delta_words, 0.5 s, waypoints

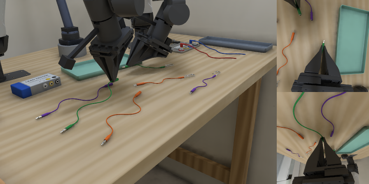R -73 228 626, 19 92 35, -86 -1 51, 5. L -33 228 746, -48 85 -20, -52 -9 85, 5. Camera 266, -2 40 92, 100 4 0

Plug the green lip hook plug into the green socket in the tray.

R left 16 up 18 away 18 tipnear 17 ccw 10 tipright 6 close 5 L left 3 up 21 away 14 tipaway 4 cw 2 tipleft 7 close 5
